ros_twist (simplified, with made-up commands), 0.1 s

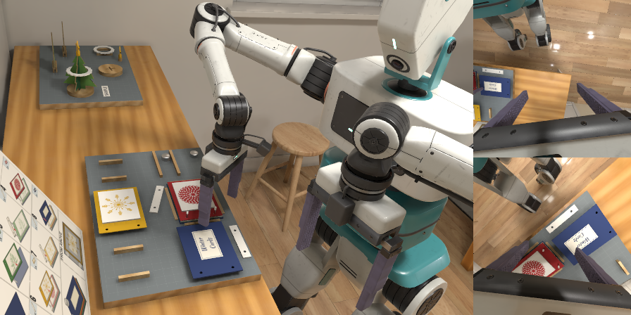R 349 -200 84, 0 0 -100, 90 43 0, 120. L 400 183 260, 0 0 -100, 0 100 0, 128. Base. Camera 872 478 792, -53 -65 -55, -82 56 12

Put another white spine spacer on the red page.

right_twist: {linear: {x: -0.040, y: 0.163, z: -0.004}, angular: {x: -0.02, y: 0.03, z: 1.76}}
right_gripper: {position: 0.120}
left_twist: {linear: {x: 0.000, y: 0.000, z: 0.000}, angular: {x: 0.00, y: 0.00, z: 0.00}}
left_gripper: {position: 0.128}
cmd_vel: {linear: {x: 0.000, y: 0.000}, angular: {z: 0.00}}
